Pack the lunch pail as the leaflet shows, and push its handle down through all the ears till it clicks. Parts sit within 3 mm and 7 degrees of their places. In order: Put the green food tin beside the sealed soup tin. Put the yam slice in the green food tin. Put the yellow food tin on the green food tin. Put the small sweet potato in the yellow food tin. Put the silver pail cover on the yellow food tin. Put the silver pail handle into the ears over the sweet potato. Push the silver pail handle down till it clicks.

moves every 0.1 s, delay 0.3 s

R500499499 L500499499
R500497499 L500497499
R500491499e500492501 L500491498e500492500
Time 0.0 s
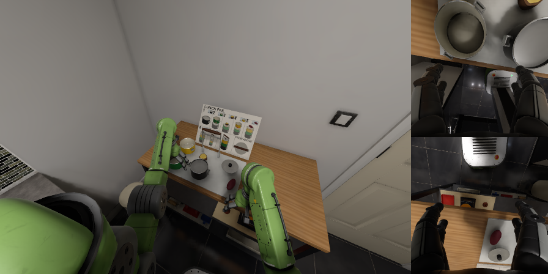C541 R537655308500600500404500529126t518426647i518574647m482574647r482426647e547620237 L454655372500600500596500471126t518574647i518426647m482426647r482574647e454608297

R501483499e500484500 L500483498e500484500
R501477498e500478500 L501476499e500478501
R500475498e500476501 L501473499e500476502
R500476498e500477501 L500475499e500477501
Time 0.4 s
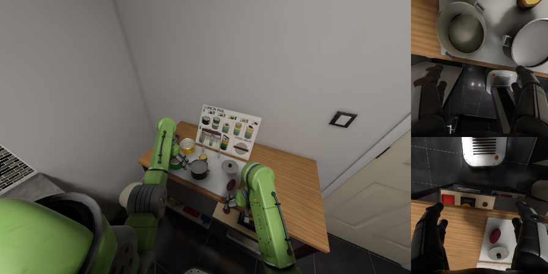C541 R537654308500600500404500529126t518426647i518574647m482574647r482426647e547619237 L453654372500600500596500471126t518574647i518426647m482426647r482574647e454607297

R500477499e500477501 L500477499e500477501
R500477499e500478501 L501477499e500478500
R500478499e500479501 L501477499e500478500
R501481499e500481500 L500481498e500480500
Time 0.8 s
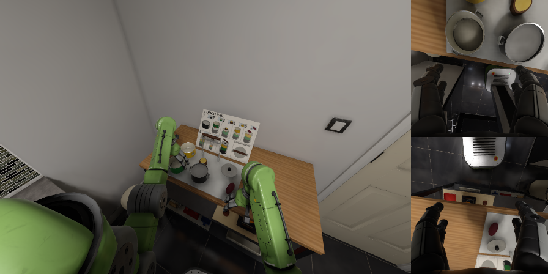C541 R537653308500600500404500529126t518426647i518574647m482574647r482426647e547620237 L453654373500600500596500471126t518574647i518426647m482426647r482574647e454608297

R501487499e501486500 L500487498e501484499
R501494498 Le500493500
hold
R500500499
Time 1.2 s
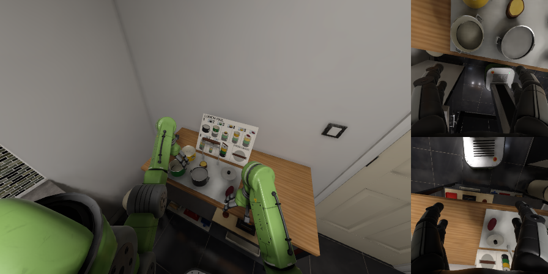C541 R537654308500600500404500529126t518426647i518574647m482574647r482426647e547619237 L453654372500600500596500471126t518574647i518426647m482426647r482574647e454607297

hold
Re500500500 Le501499500
hold
hold
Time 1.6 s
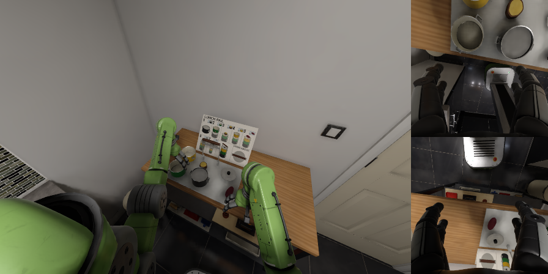C541 R537654308500600500404500529126t518426647i518574647m482574647r482426647e547619237 L453654372500600500596500471126t518574647i518426647m482426647r482574647e454607297

B500501500
B503507497
R500499499 B508518492
B513530486
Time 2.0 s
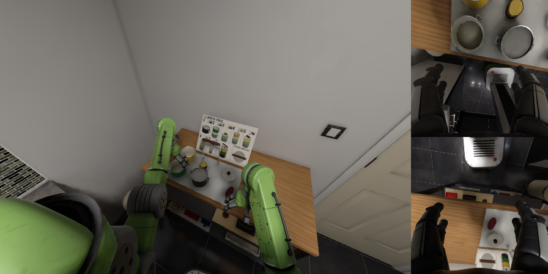C541 R537654308500600500404500529126t518426647i518574647m482574647r482426647e547619237 L453654372500600500596500471126t518574647i518426647m482426647r482574647e454607297

B518540482
B522548479
L496501503 B524552477
B524554476
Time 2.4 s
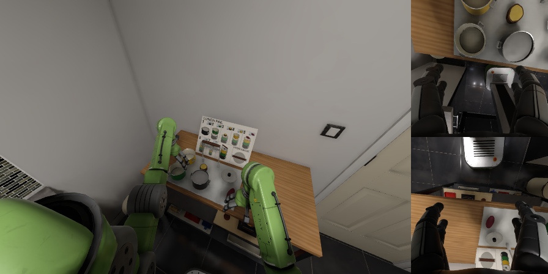C541 R536654309499600500404499529126t518426647i518574647m482574647r482426647e546619238 L452654373499600500596501471126t518574647i518426647m482426647r482574647e452607297

B523552476
B521547478
B518540482
B514531486
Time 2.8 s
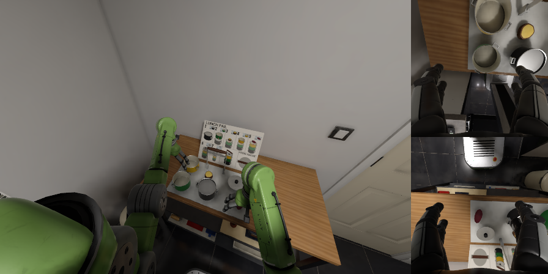C541 R537654308500600500404500529126t518426647i518574647m482574647r482426647e550619235 L454655372500600499596500471126t518574647i518426647m482426647r482574647e457607294

B509520491
hold
hold
hold
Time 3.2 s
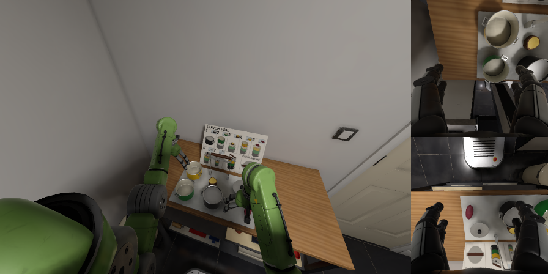C541 R538654307500600500404500529126t518426647i518574647m482574647r482426647e549619235 L454655372500600500596500471126t518574647i518426647m482426647r482574647e456606294

hold
hold
hold
hold
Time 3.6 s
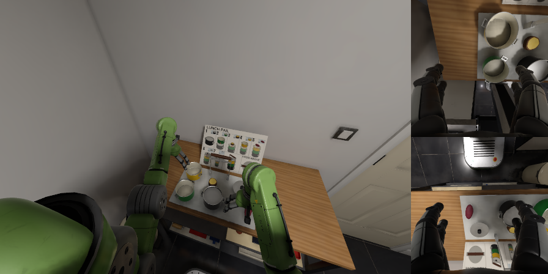C541 R537654308500600500404500529126t518426647i518574647m482574647r482426647e546619237 L454654372500600500596500471126t518574647i518426647m482426647r482574647e453607297

hold
hold
hold
R515499498 L505504492500504500500t500497500i500503500m500503500r500497500
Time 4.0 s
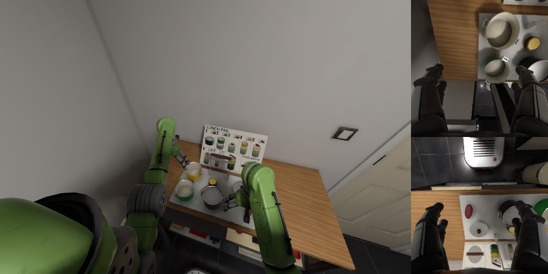C541 R537654308500600500404500529126t518426647i518574647m482574647r482426647e547619236 L454655372500600499596500471126t518574647i518426647m482426647r482574647e454607296

R529500500 L508512488500508500500t500495500i500505500m500505500r500495500
R542500501 L512519483500512500500t500495500i500505500m500505500r500495500
R551499502 L515523479500515500500t500492502i500513503m500513503r500487503
R555499501 L516526477500516500500t500499500i500501500m500501500r500499500
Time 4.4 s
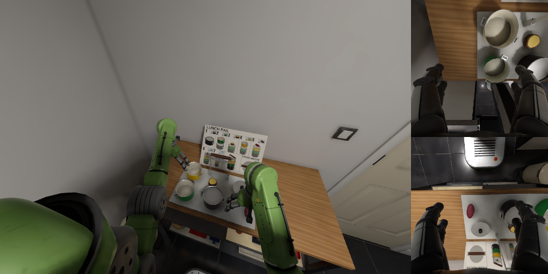C541 R541654309500600500404500529126t518426647i518574647m482574647r482426647e547619237 L454656371500600500594500467126t518572647i518428647m482428647r482572647e454607296

R557500501 L517526476500517500500t500494501i500511502m500511502r500489502
R557500501 L516525476500516500500t500503499i500495498m500495498r500505498
R557499501 L514523478500515500500
R556499501 L511519483500512500500
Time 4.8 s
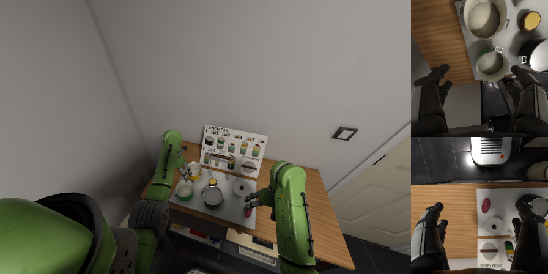C541 R563654309499600500404499529126t518426647i518574647m482574647r482426647e550618238 L461666362500600500585500447114t518566648i518436648m482436648r482564648e456615287

R555499502 L508513489500508500500
R546499502 L504506494
R534499501 L501502497500501500500
R518499499
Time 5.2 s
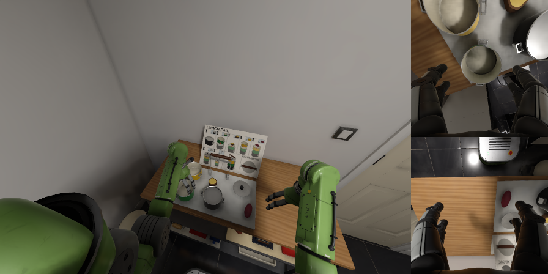C541 R587654311499600500404499529126t518426647i518574647m482574647r482426647e556616243 L466676354499600500572501431120t518568647i518432647m482432647r482568647e457621279

hold
hold
hold
hold
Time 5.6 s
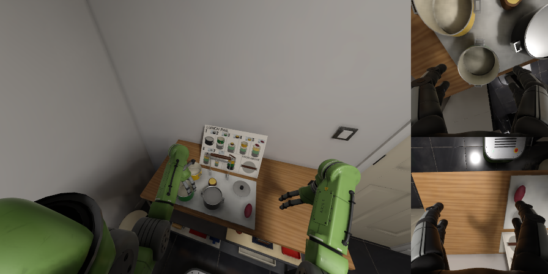C541 R599654311499600500404499529126t518426647i518574647m482574647r482426647e561615248 L467677353499600500571501429121t518569647i518432646m482432646r482568646e457622277

hold
L500510500
L499520500500500499500
L498525499
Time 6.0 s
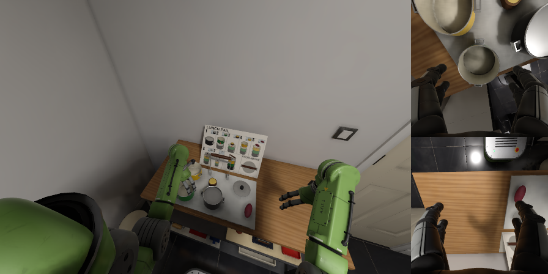C541 R599654311500600500404500529126t518426647i518574647m482574647r482426647e562615248 L467677353499600500571501429121t518569647i518432646m482432646r482568646e457622277

Re500499501 L498525499e499514500
L499523499
L499518499
L500509499
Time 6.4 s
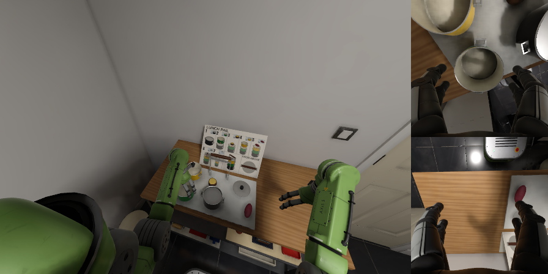C541 R599654311500600500404500529126t518426647i518574647m482574647r482426647e562615248 L466686353500600500571500429121t518569647i518432646m482432646r482568646e457625277

L500503499
hold
Lt500497500i500503500m500503500r500497500
Lt500491500i500509500m500509500r500491500
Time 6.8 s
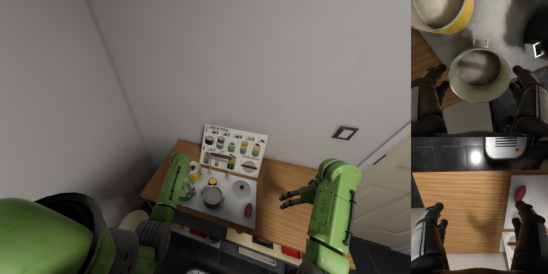C541 R599653311500600500404500529126t518426647i518574647m482574647r482426647e562614248 L466691354500600500571500429121t518569647i518432646m482432646r482568646e457628277

Lt500488500i500512500m500512500r500488500
Lt500490500i500512500m500512500r500488500
Lt500494500i500512500m500512500r500488500
Lt500504501i500504501m500504501r500496501
Lt500500502i500509502m500509502r500491502
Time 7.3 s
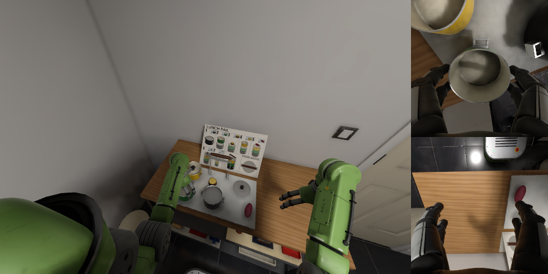C541 R599653311500600500404500529126t518426647i518574647m482574647r482426647e562614248 L466691354500600500571500429102t518559647i518441646m482441646r482559646e457628277

Lt500495502i500514502m500514502r500485502
Li500515501m500515501r500484501
Li500515501r500483501
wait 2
L500489499500502500500
L500477499500505500500
L502470499500510500500r500484501
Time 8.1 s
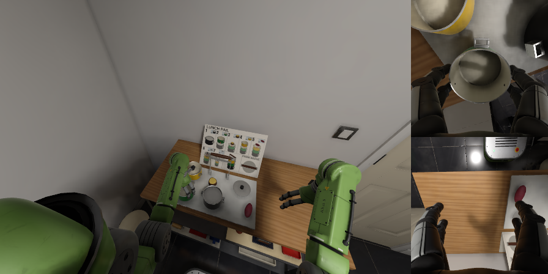C541 R599653311500600500404500529126t518426647i518574647m482574647r482426647e562614248 L466691354500600500571500429100t519560648i518443647m482444647r482558647e457628277

L504469497499515500500
L508470497500518500500
L512474496500519500500
L516479494499519500500
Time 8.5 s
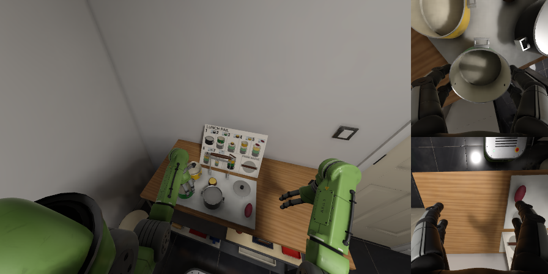C541 R599653311500600500404500529126t518426647i518574647m482574647r482426647e562614248 L467680353500600500560500420100t519560648i518443647m482444647r482558647e457624277

L520483494499519500500
L525488493500519500500
L529492491500519499500
L532496489499519499500
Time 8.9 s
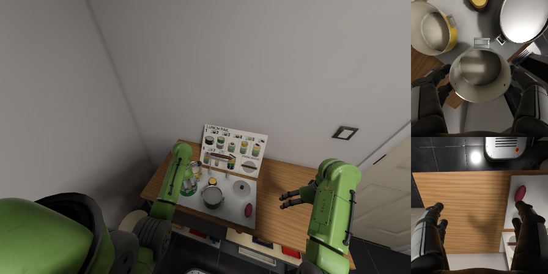C541 R599653311500600500404500529126t518426647i518574647m482574647r482426647e562614248 L474671351500600500534500406100t519560648i518444647m482444647r482558647e459621277

L534498489500519500500
L535499489500519500500
L535500489500519499500
L535500490500518499500
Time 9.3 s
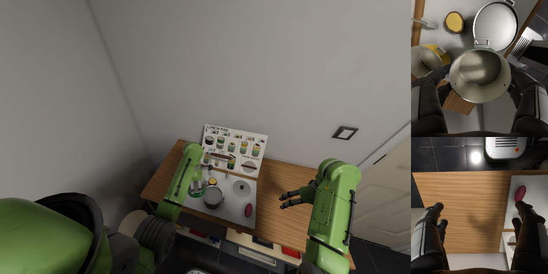C541 R599653311500600500404500529126t518426647i518574647m482574647r482426647e562614248 L486669348500600500510500400100t519560648i518444647m482444647r482558647e461620276

L532500490500517499500
L524502492500513499500
L515504495500508500500
L507502497500504500500
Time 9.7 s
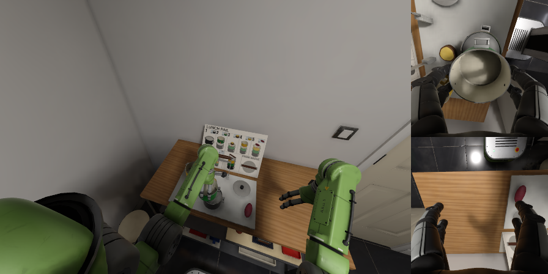C541 R599653311500600500404500529126t518426647i518574647m482574647r482426647e561614248 L503670343500600500478500402100t519560648i518444647m482444647r482558647e466620277

hold
L499499499
L499499499500500499500
hold
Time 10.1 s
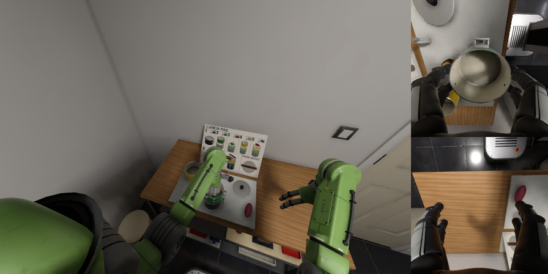C541 R599653311500600500404500529126t518426647i518574647m482574647r482426647e561614248 L507671342500600500470500405100t519560648i518444647m482444647r482558647e468621277

hold
hold
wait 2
L498498498
hold
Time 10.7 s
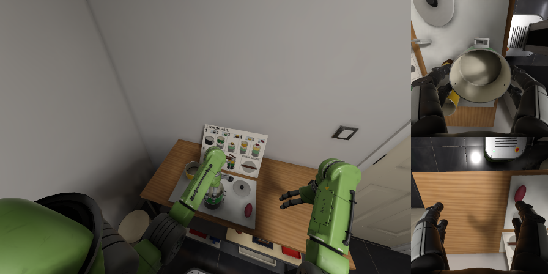C541 R599653311500600500404500529126t518426647i518574647m482574647r482426647e561614248 L508671342501600500470500405100t519560648i518444647m482444647r482558647e468621277

hold
hold
L499504501
L498509502
L499510501500499500500
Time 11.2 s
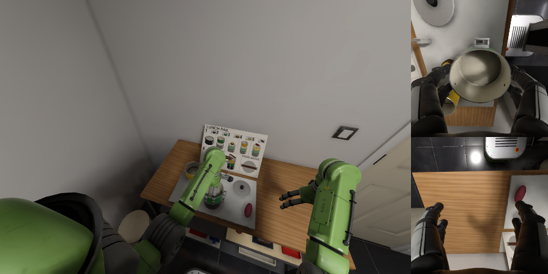C541 R599653311500600500404500529126t518426647i518574647m482574647r482426647e561614248 L507671342501600500470500405100t519560648i518444647m482444647r482558647e467621277

L499507500
L499503499
R499499499
hold
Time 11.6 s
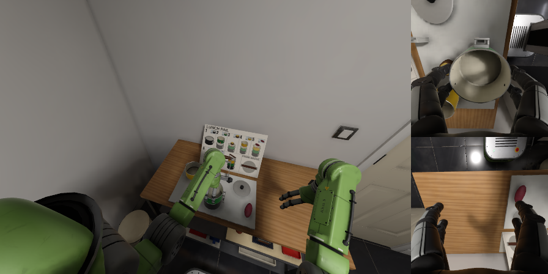C541 R599653311500600500404500529126t518426647i518574647m482574647r482426647e561614248 L507675343500600499471499404100t519560648i518444647m482444647r482558647e467622277

hold
L500500499t500496500i500510501m500510501r500488501
Lt500499500i500503500m500503500r500496500
Lt500501500i500499500m500499500r500501500
L499500499i500499500m500499500r500501500
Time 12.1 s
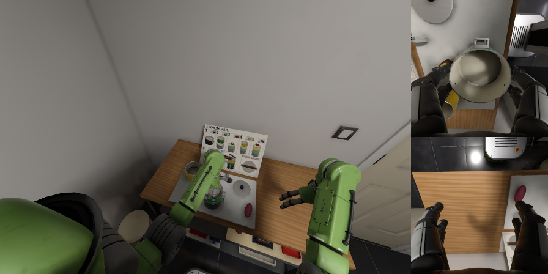C541 R599653311500600500404500529126t518426647i518574647m482574647r482426647e562614248 L507675343501600500471500404100t519560648i518443647m482444647r482559646e467623277

Lt500502500i500498500m500498500r500501500
Lt500502500i500498500m500498500r500502500
Lt500505500i500493500m500492500r500506500
Lt500506499i500491500m500490500r500508500
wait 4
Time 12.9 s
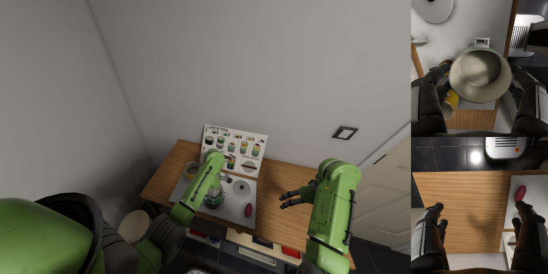C541 R599653311500600500404500529126t518426647i518574647m482574647r482426647e561614248 L507675343500600499471500404117t519567647i518434647m482434647r482567646e467623277

hold
hold
L499488499
L499476500500501500500t500496500i500503500m500503500r500496501
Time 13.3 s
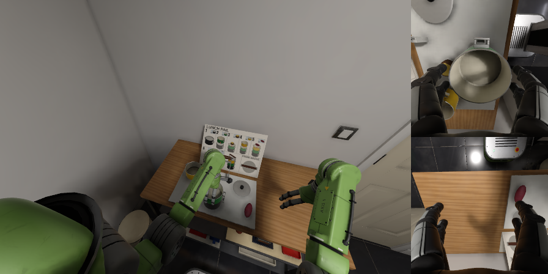C541 R599653311500600500404500529126t518426647i518574647m482574647r482426647e561614248 L507675343501600499471500404121t519569647i518432647m482432647r482569646e467623277

L496466502500507500500t500491500i500508500m500508500r500490501
L491463504500513500500t500488500i500512500m500512500r500487500
L480475512500516500500t500491500i500511500m500511500r500489500
L470493520500516500500t500494500i500511500m500511500r500489500
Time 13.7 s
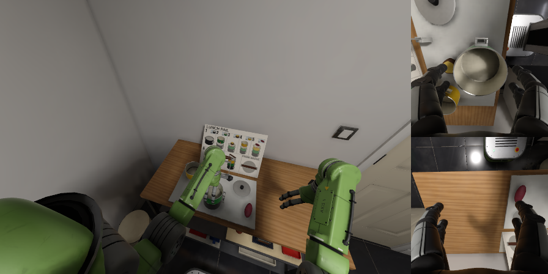C541 R599653311500600500404500529126t518426647i518574647m482574647r482426647e561614248 L507669343501600500469500405117t519566647i518434647m482433647r482567647e468621278

L471505525500516501500t500496500i500512500m500511500r500488500
L480511527500515501500t500495500i500511500m500511500r500488500
L492511525500513500500t500494500i500512500m500511500r500488500
L502510522501511500500t500492500i500512500m500512500r500488500
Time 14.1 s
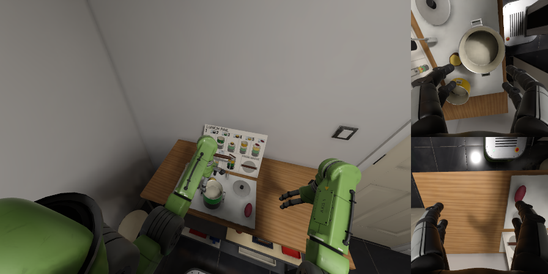C541 R599653311500600500404500529126t518426647i518574647m482574647r482426647e562614248 L496661351500600499445500416089t519554647i518449647m482449647r482551647e466617283

L510510520502510500500t500491500i500505500m500510500r500495500
L515512518501509500500t500491500i500505500m500505500r500495500
L516516515501510500500t500491500i500503500m500503500r500497500
L515520512501510500500t500500499i500502500r500498500
